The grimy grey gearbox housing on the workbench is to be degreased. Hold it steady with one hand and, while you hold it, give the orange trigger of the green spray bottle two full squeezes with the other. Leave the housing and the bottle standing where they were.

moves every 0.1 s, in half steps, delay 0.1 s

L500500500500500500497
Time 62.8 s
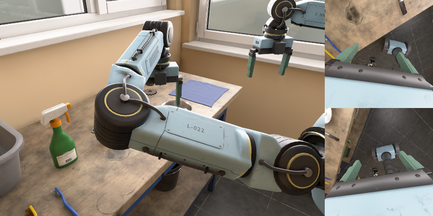C530 R591577442501600499599499516110e661535420 L497588411499600500599501516108e481556341

L490498501501494504500
L474496503504486507495e498508499
L452494506505476513500e495520503
L435492511507466519493e495520503
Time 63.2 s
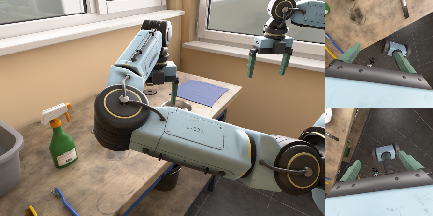C530 R591577442501600499599499516110e661535420 L491587411494600502596506526102e481558341

L423490512509458525500e499506502
L416486512511454526494e500500500
L414486510511454528500e502492501
L412488511511454528494
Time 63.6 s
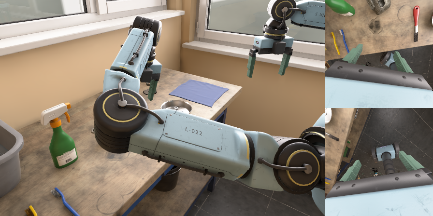C530 R591577442501600499599499516110e661535420 L472584414472596504578520560083e481558341

L412486511511454528500
L414484510511454526493
L414484510511454528500
L413484508511454528494
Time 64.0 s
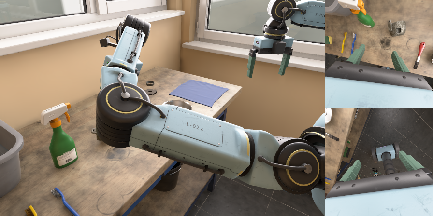C530 R591577442501600500599499516110e661535420 L453581416453588499548526584070e481556345

L415486508511454528500
L419486507511454528497
L427488505510454529500
L438492502510454529496
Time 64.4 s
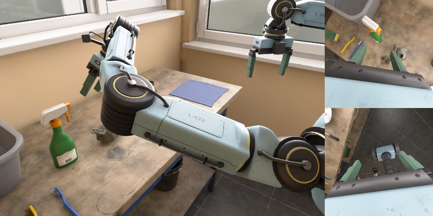C530 R591577442501600500599499516110e661535420 L437578417439578487511525596063e484554352

L446496500511454528500
L446502498511454528500
L447510493511454528500
L448520491511454528497e510520547
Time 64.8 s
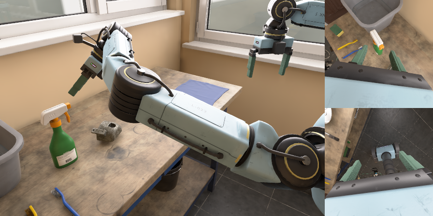C530 R591577442501600500599499516110e661535420 L427579417433569473478517596063e486553361

L458528488511456526500
L469532485509458525500
L480526487508466521500
L489520490506476515500
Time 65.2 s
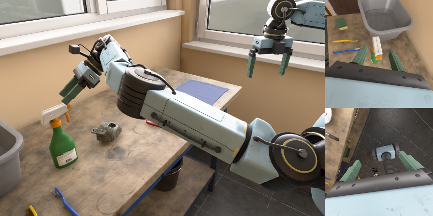C530 R591577442501600499599499516110e661535420 L420585414432559456448504585060e488558370

L495512495504486509500
hold
hold
L499502498
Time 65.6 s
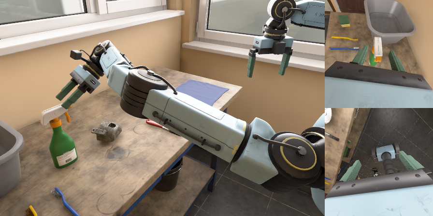C530 R591577442501600499599499516110e661535420 L419587413433557453443500582060e489560372

L489512488
L476522481499500498497
L466530474
L461534471
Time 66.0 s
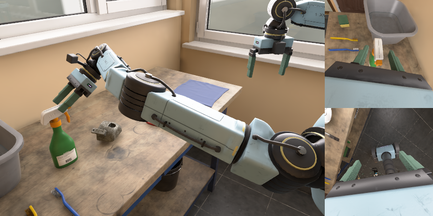C530 R591577442501600499599499516110e661535420 L415591410433558453442500582057e488562370

L466530474
L474524480
L487512489
L495504497
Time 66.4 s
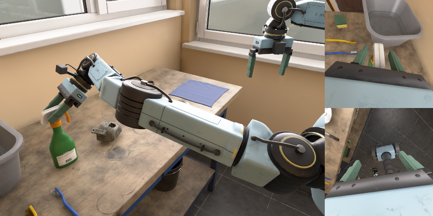C530 R591577442501600499599499516110e661535420 L409596406433558453443500582057e486565368

hold
L500500500498500501460
L500500500498500501460
L500500500500500500460
L500500500500500500463
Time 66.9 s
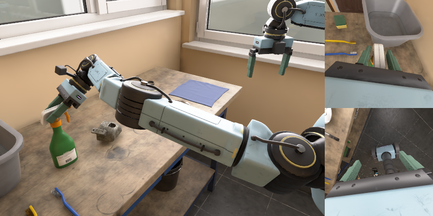C530 R591577442501600499599499516110e661535420 L409596406433557453443501582030e486565368

hold
hold
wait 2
L502482499
L505464503500502500500
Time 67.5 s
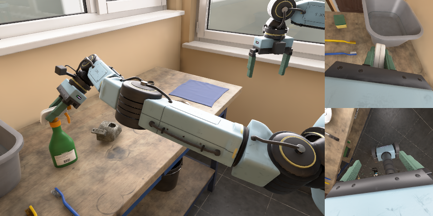C530 R591577442501600499599499516110e661535420 L409594405433557452443501582024e486565368

L517452508502510499500
L531452515502522499500
L550452524500536500500
L567450534500546500500
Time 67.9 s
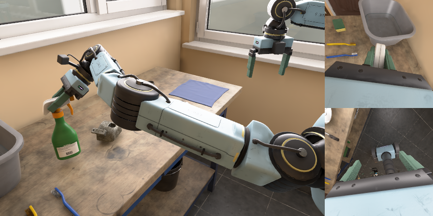C530 R591577442501600499599499516110e661535420 L417585410425558467460501592024e483561359

L579452539502550499500
L582456543502548501500
L580466543501548502500
L576476546500550500500
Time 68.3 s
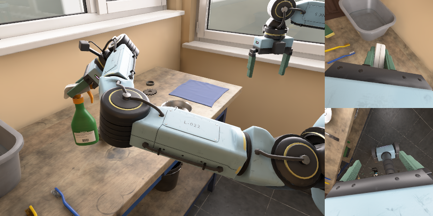C530 R591577442501600499599499516110e661535420 L432577417418557493491500600024e480562347

L575486551500552500500
L576490552500554500500
L581494557500556500500
L588496560502558499500e498502484
